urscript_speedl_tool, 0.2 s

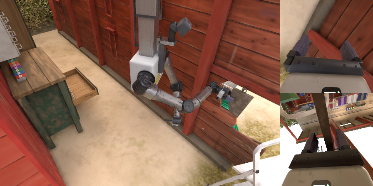R 710 942 980, 74 9 -66, 66 0 75, 55. L 347 1428 1157, 12 75 65, 22 -66 72, 94. Base. Camera 1830, -1 67 74, 100 2 0

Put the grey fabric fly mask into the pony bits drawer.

speedl(in_tool([0.000, 0.000, 0.000, 0.02, 0.00, 0.00]), a=5) # right
rq_move(107) # right
speedl(in_tool([0.000, 0.000, 0.000, 0.00, 0.00, 0.00]), a=5) # left
rq_move(0) # left
set_base([0.000, 0.000, 0.00])
